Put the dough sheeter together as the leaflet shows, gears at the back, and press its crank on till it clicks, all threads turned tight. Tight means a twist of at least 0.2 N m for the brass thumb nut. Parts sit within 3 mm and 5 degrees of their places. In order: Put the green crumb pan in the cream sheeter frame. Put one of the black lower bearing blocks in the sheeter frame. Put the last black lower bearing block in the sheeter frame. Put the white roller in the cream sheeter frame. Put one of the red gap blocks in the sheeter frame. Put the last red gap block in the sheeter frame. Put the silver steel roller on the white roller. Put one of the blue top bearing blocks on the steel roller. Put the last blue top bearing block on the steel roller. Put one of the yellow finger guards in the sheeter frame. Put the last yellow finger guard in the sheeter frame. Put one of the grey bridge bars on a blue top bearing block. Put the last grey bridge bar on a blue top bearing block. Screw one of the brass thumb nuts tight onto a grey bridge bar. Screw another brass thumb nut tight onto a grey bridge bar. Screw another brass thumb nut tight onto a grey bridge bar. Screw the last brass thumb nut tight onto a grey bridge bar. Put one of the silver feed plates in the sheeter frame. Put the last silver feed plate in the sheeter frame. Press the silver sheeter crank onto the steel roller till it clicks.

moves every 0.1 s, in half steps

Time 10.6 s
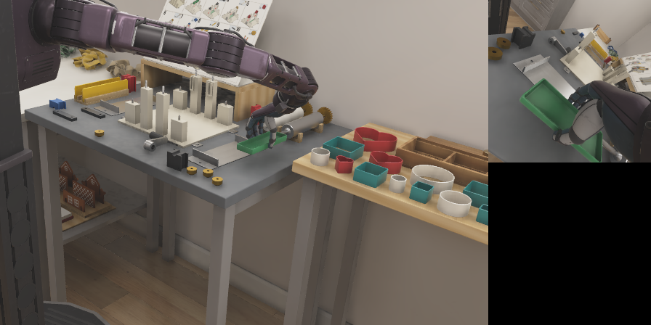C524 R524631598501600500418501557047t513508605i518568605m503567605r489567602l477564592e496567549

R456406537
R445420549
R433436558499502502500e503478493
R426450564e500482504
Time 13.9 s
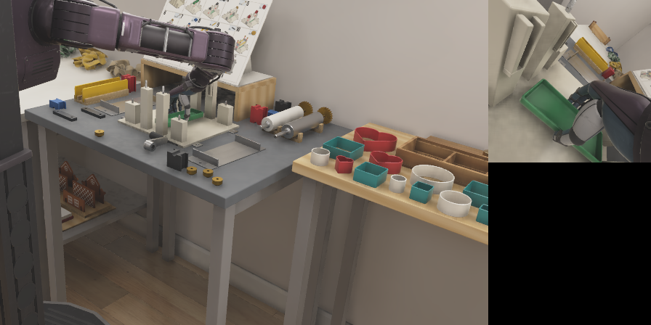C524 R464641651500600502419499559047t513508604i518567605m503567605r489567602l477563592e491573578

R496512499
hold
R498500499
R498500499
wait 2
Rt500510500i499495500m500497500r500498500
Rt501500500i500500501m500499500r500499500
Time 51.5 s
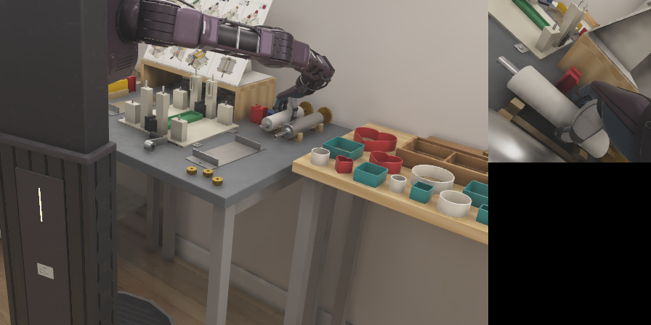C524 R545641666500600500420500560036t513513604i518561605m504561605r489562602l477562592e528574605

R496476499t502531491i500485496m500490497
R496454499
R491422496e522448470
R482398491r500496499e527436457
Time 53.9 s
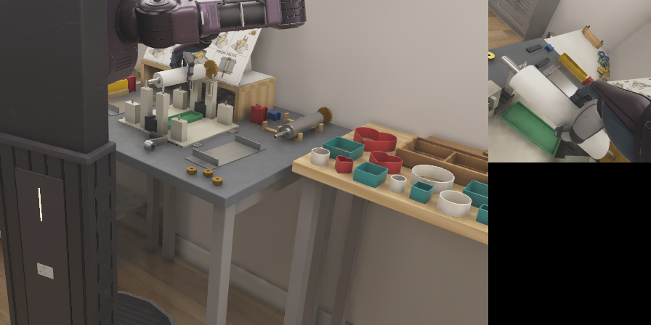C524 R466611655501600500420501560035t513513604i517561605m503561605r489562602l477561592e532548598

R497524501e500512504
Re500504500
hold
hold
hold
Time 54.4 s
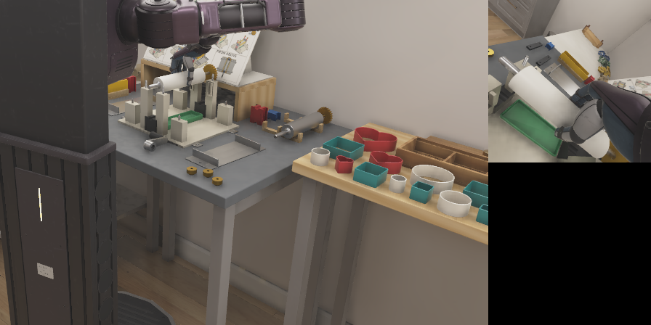C524 R466613655500600500420500560035t512513604i517561605m503561605r489562602l477561592e532550599

R500512500500496500500
R500528500499494502500
R500542500
R498548499
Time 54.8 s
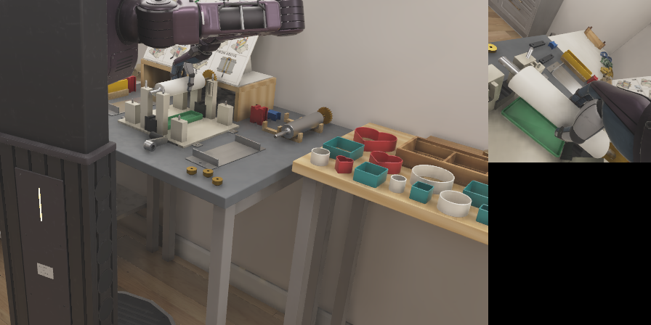C524 R466619655499600500418500558035t512513604i517561605m503561605r489562602l477561592e532554600

R498554499
R497554497
R498546499e496518509
R496534499
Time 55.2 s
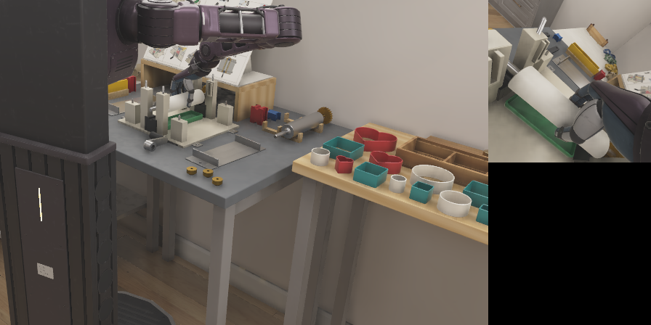C524 R466631655499600500418500558035t512513604i517561605m503561605r489562602l477561592e531560603

R498518499
hold
hold
R497494497
hold
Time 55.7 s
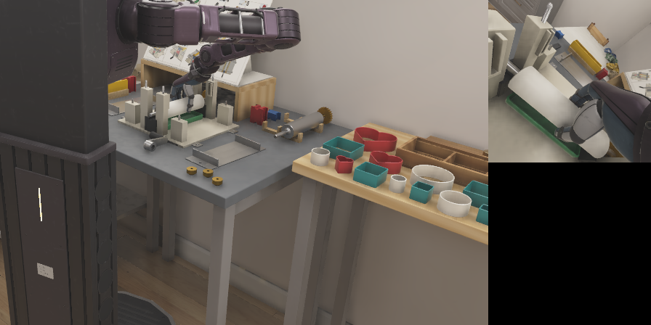C524 R466634655499600500419500558035t512513604i517561605m503561605r489562602l477561592e531561603

R496496499
R496500499
R496502499
R496504499
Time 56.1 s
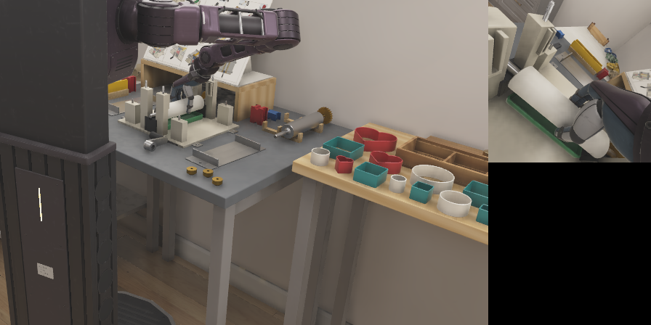C524 R466635655499600500419500558035t512513604i517561605m503561605r489562602l477561592e530561603

R496504499
R496502499
R496500499
hold
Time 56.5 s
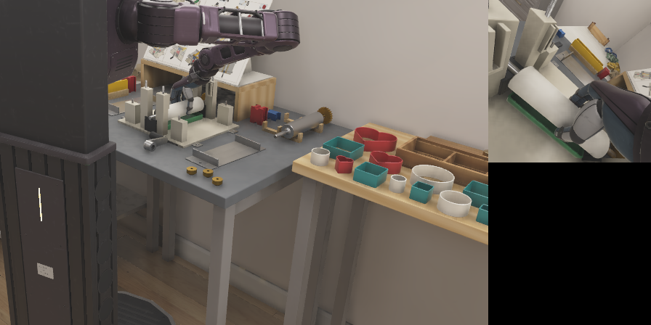C524 R466636655499600500419500558035t512513604i517561605m503561605r489562602l477561592e530562604

hold
R498500499t499523494i500488497m501493498r500497500l500499500
Rt500508499i500496499m500497499r500499500
Rt500499500i500501500m500501500r500501500l500501500
Rt500497500i500503500m500503500r500503500l500503500
Rt500496500i500505500m500505500r500505500l500504500
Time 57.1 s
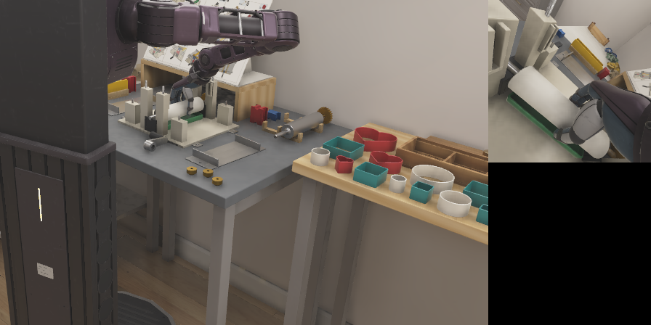C524 R466636655500600500419500558040t513510604i517563605m503563605r489564602l477563592e530562604

Rt500491500i500512500m500512500r500511500l501510500
Rt500494500i500510500m500510500
Rt500497500i500506500m500506500
Rt500501500
hold
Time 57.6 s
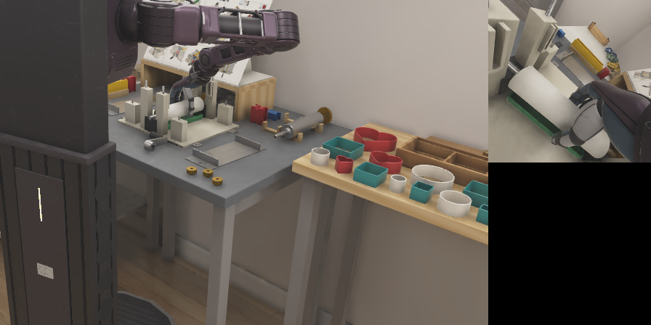C524 R466636655500600500419500558056t512505604i517573605m503573605r489574602l478573592e530562604

hold
R496478499t500506500i501495500m500495500r500495500l499497500
R496456499
R501436498501504498500i500495500m500495500r500495500
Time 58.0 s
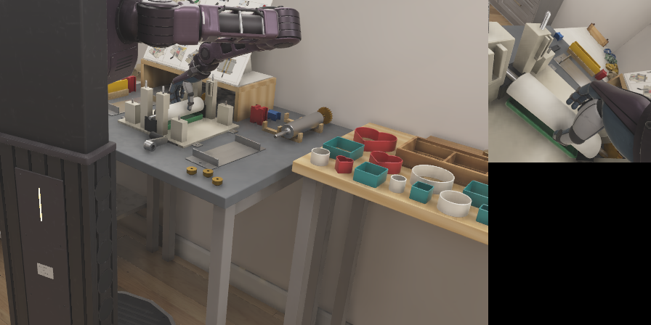C524 R466630654500600500419500558047t513510605i518569605m503569605r489570602l477570592e531560603

R505424498500508500500t500504500i500498500m500499500
R516424493500520500500t501512498i500494499m500496499
R525436490500532500500t500504500i500497500m500498500
R532454489500538500500t500498500i500501500m500499500
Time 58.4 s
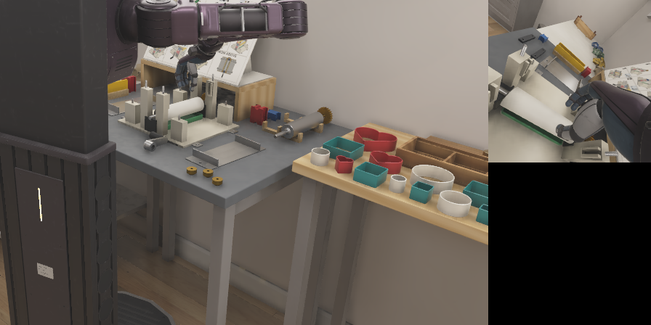C524 R470616653500600500430499571036t513517604i518565605m503566605r489568602l477570592e534554595

R532468489498538499500i500503501
R532478489498540499500i500502500m500501500
R532484489500540500500
R532490489501538498500e508496462
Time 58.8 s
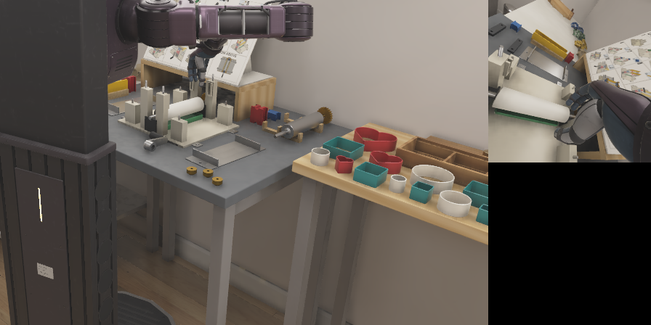C524 R478612651500600500453500589043t513512604i518567605m503567605r489568602l477570592e536553586

R532494489501538498500
R531494491500538500500
R531494491500538500500
R533494491498538499500
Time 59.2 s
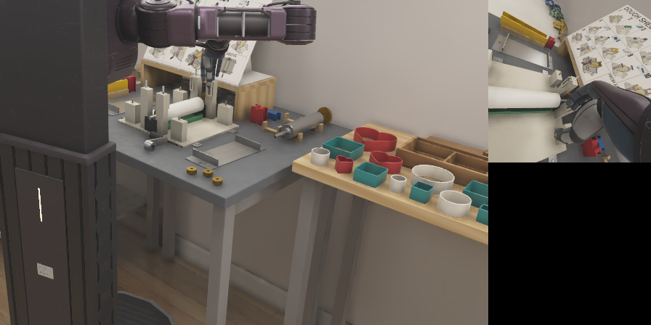C524 R485610649500600500480500598043t513512604i518567605m503567605r489568602l477570592e537554579

R535494492499540497500
R534496494501538498500
R534496496500538500500
R536496497500538500500
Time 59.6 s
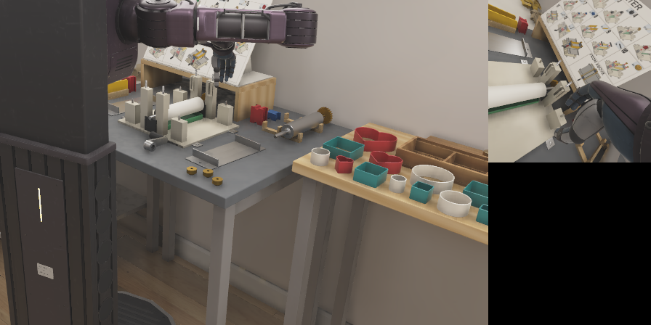C524 R493609647500600500508500600043t513512604i518567605m503567605r489568602l477570592e537555575

R537496499501538498500
R538498502499540497500
R539500504498540499500
R541502509500538500500
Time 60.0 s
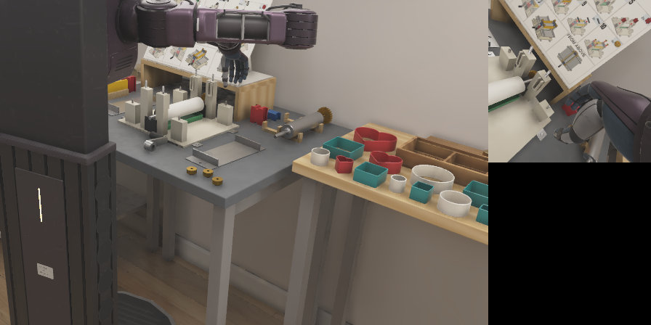C524 R500609648500600500533500594043t513512604i518567605m503567605r489568602l477570592e537555575

R545502517501538498500
R550508532501536498500e500494523
R556516549500534500500e496492537
R554526570500522500500
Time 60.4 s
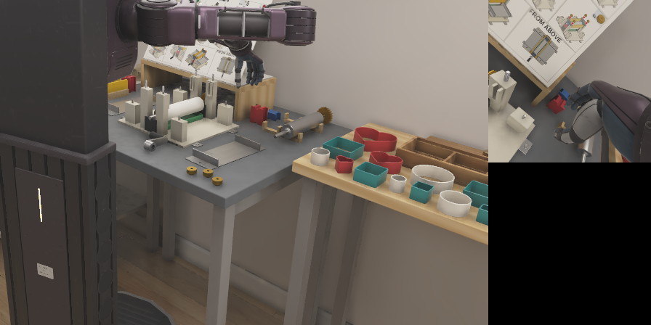C524 R513612656500600500558500581043t513512604i518567605m503567605r489568602l477570592e537554580

R550532588
R541544589501502498500
R533556575
R521556547
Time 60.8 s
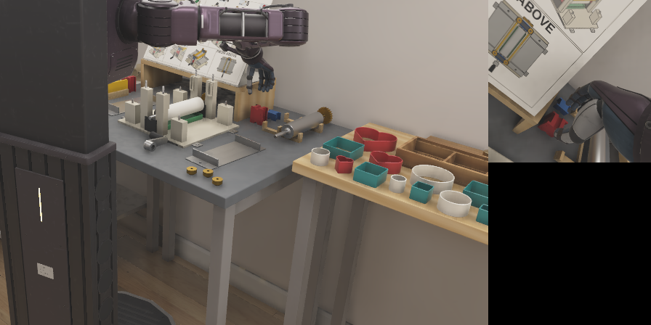C524 R522622673500600499560501580043t513512604i518567605m503567605r489568602l477570592e534558593

R508546518
R499528502
hold
hold
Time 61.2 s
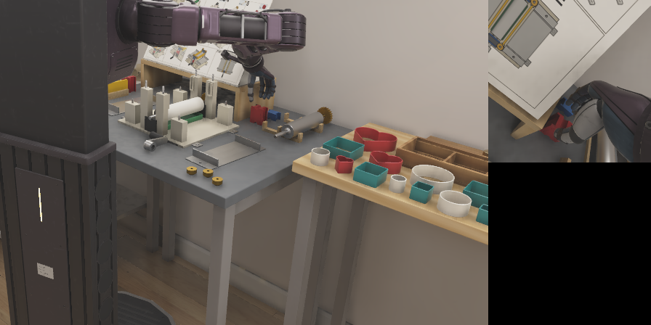C524 R522627674500600500560500580043t513512604i518567605m503567605r489568602l477570592e534561595

hold
R501520498
R503540497e498512506
R503546497
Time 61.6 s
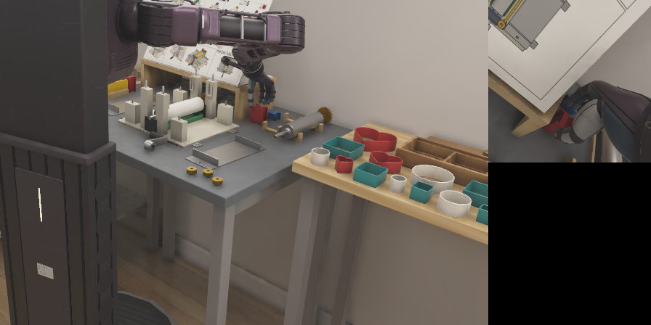C524 R523633673501600500560500580043t513512604i518567605m503567605r489568602l477570592e533562596

R503540499
R499526497
hold
hold
hold
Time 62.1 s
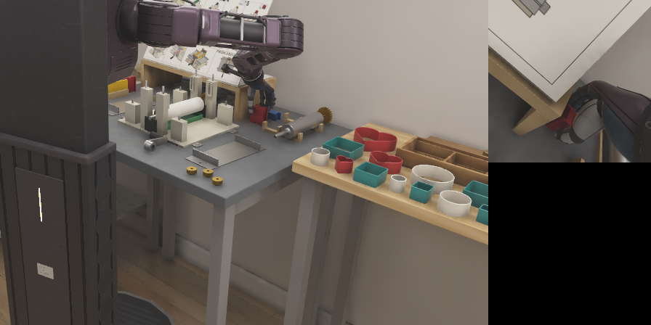C524 R523637673501600500560500580043t513512604i518567605m503567605r489568602l477570592e533565597

Rt500505500i500495500m500495500r500495500l500495500
hold
Rt500505500i500495500m500495500r500495500
Rt500504500i500495500m500495500r500495500l500495500
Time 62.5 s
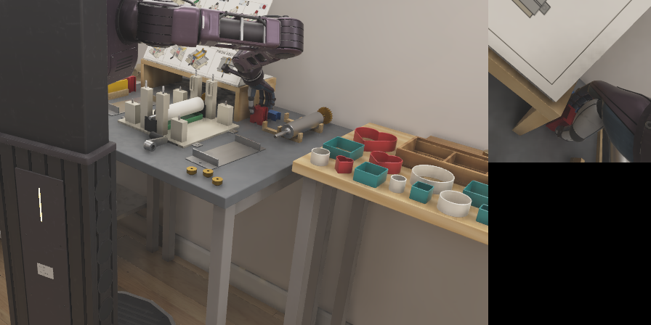C524 R523637673501600500560500580033t513516604i518562605m503562605r489563602l477565592e533565597

Rt500504500i500495500m500495500r500495500l500495500
Ri500495500m500495500r500495500l500495500
Rt500504500i500495500m500495500r500495500l500495500
Rt500499500i500495500m500499500r500495500l500495500
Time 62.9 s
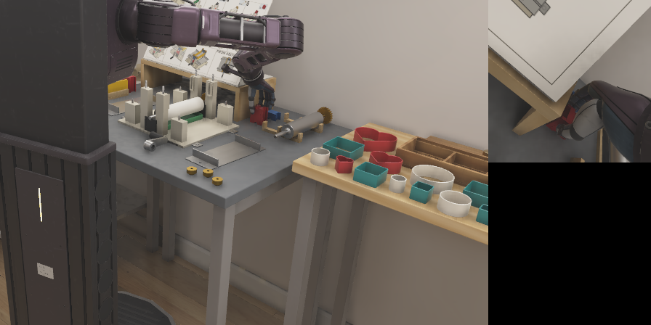C524 R523637673501600500560500580027t513518605i518558605m503557606r489558602l477559592e533565597

Rt500506499i500498499m500499499r500495500l500495500
Rt501514497i500496499m500498499
Rt502521495i500494498m500496499
Rt501518495i499492498m500496499r501497499
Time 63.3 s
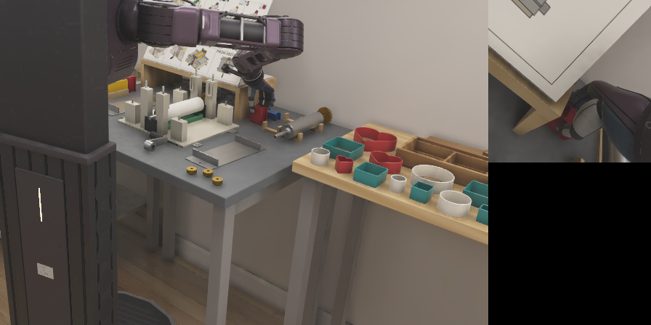C524 R523637673501600500560500580024t514520604i518557605m503557605r489555603l477555592e533565597

Rt500518495i499489497m500494498r501496499l500498500
hold
R498486499i500489497
R496464499t499518495
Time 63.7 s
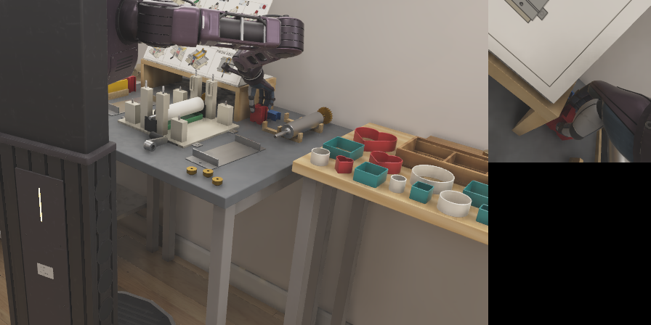C524 R523635673500600500560500580024t514520604i517557605m503556605r489555603l476553592e533565597

R496436500
R494408500
R491392496
R485386494e505448482
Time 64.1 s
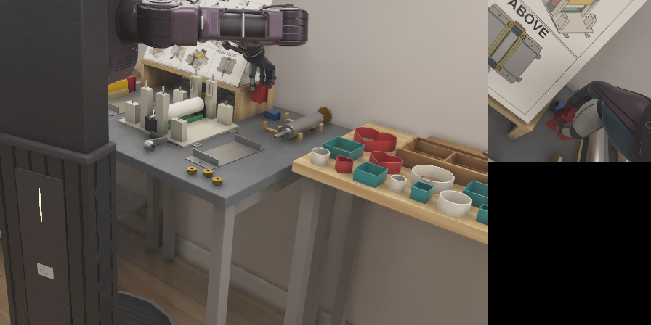C524 R522616673501600500560499580024t514520605i517557605m503556605r489555603l476553592e534558593

R478386491e500442489
R468388490e497444492
R454396485t498518494l501499500e493440495
R436408477e487426501
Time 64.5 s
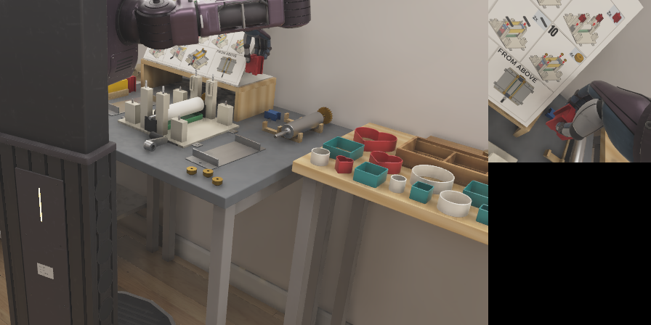C524 R515594670501600500560499580024t514520604i517557605m503556605r489555603l477553592e534546591

R415430471e479418509
R399456468e469416520
R389472477e455412538
R387478497t497518495e435406558
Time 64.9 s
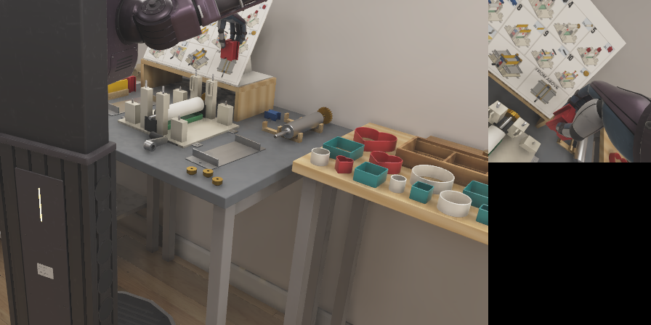C524 R494585665501600501560499580024t514520604i517557605m503556605r489555603l477553592e527528596

R396490524e418414573
R416508551e424452580
R442540555e446500580
R466576538e471536570
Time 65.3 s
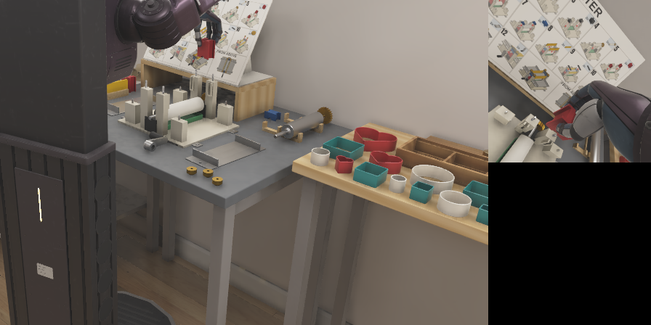C524 R479590674501600500560500580024t513520604i517556605m503556605r489555603l477553592e512518613

R485586518e489546551
R494572504e498542533
R496544499e502528518
hold
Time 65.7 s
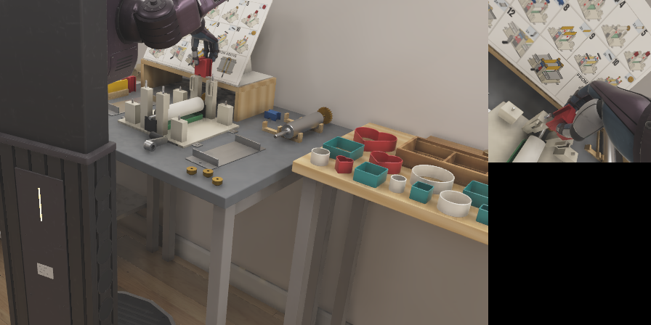C524 R478603676501600500560500580024t513519604i517556605m503556605r489555603l477553592e511526621

R498502499
R498500499
hold
hold
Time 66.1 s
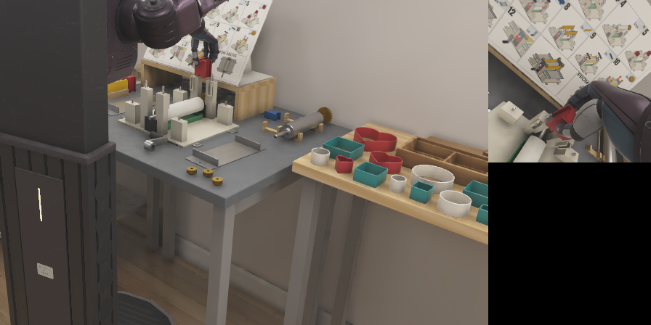C524 R478604676501600500560500580024t513519604i517556605m503556605r489555603l477553592e511526621

R498502499498494499500
R498504499496488499500
R498506499498490499500
R498508499498494499500t499519495i500491498l500498499
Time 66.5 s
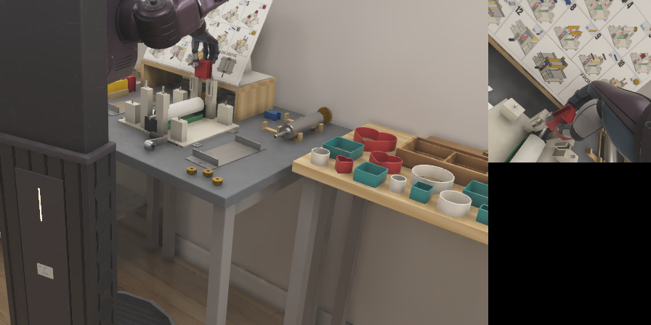C524 R478605676501600498555501583024t513519604i517556605m503556605r489555603l477553592e512527621

R496508499
R496508499500498500500
R498510499
R498498499m501496499l501500500
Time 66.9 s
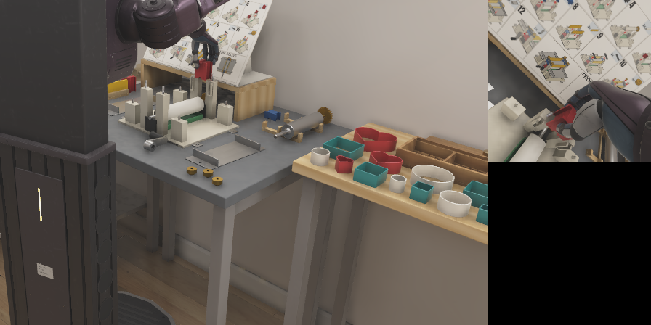C524 R478605676501600498554501584024t513519604i518556605m503555605r490554603l476553591e512528621

hold
hold
hold
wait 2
R498496499
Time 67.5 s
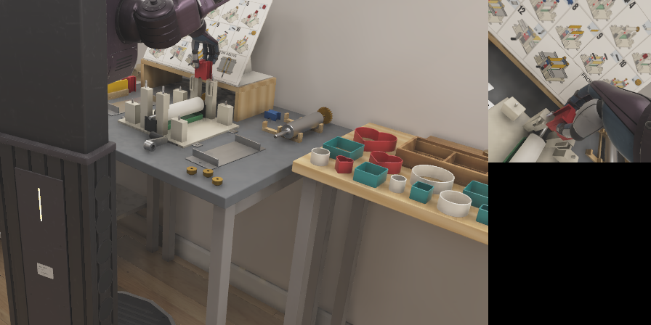C524 R478605676501600498554501584024t513519604i518556605m504556605r490555603l477554592e512528621

R498494499
hold
R496496499
hold
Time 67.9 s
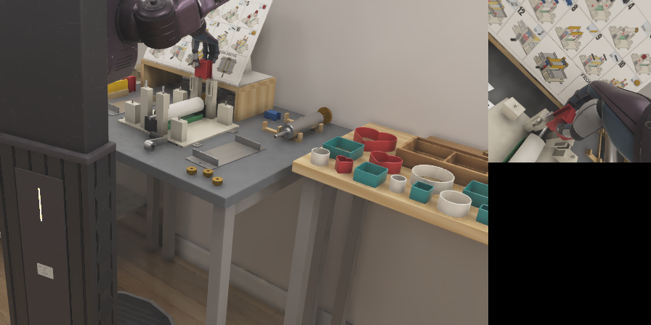C524 R478604676501600498554501584024t513519604i518556605m504556605r490555603l477554592e512527620

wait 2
R498500499
R498504499501502503500
R498508499503502503500
R498508499
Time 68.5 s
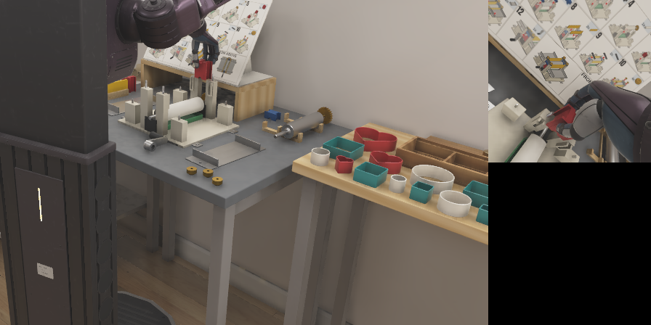C524 R478605676500600499555501584024t513519604i518556605m504556605r490555603l477554592e513528620

R498510499
R497498501
hold
Rt500519495r500496498l499500500
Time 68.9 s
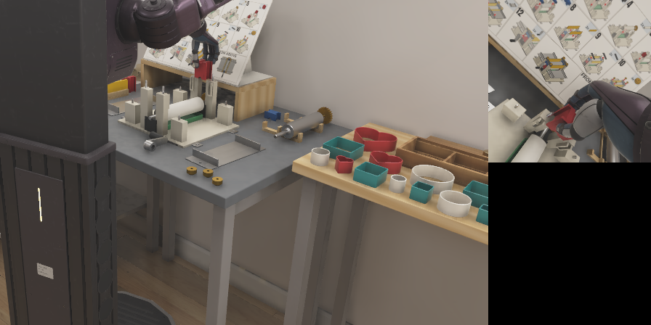C524 R478605676499600499555501584024t513519604i518556605m504556605r490555603l477554592e513528620

hold
hold
hold
R498496499r500497499l501499500
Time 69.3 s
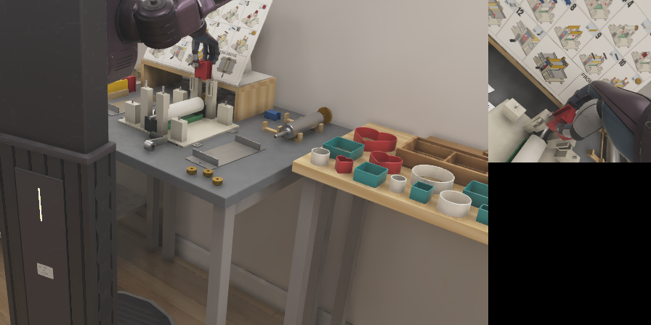C524 R478605676499600499555501584024t513519604i518556605m504556605r489554602l476554592e513528620

R498492499
hold
hold
hold
R499500497
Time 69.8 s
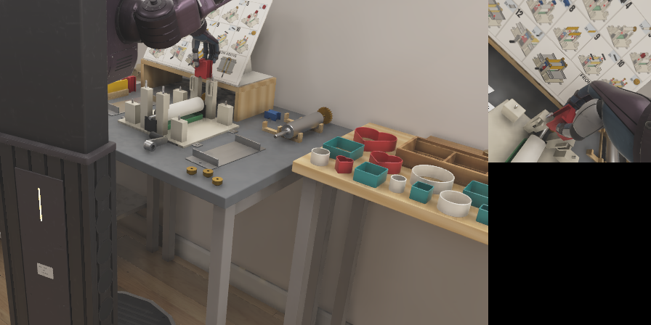C524 R478604676499600499555501584024t513520604i518556605m504556605r489555602l477554592e513528620

R499504497500498500500
R499508497
R499508497
R497508497502500501500
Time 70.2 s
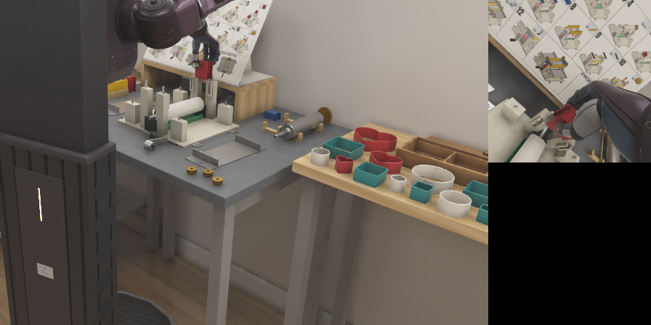C524 R478605675499600500554501584024t513520604i518556605m504556605r489555602l477554592e513528620

R498498499500500500500
hold
R497500501
Rl499499500
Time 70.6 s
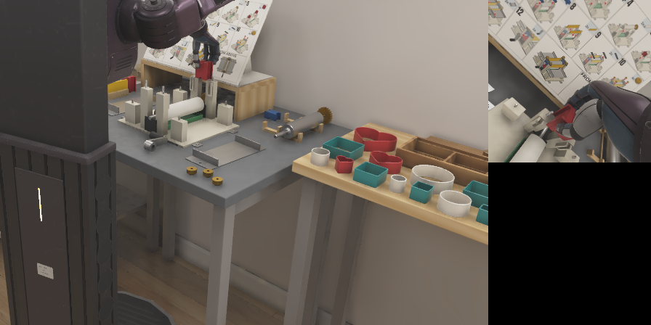C524 R478605675499600499554501584024t513520604i518556605m504556605r489555602l477554592e514529619

hold
hold
R496494499
R496492499
R496492499
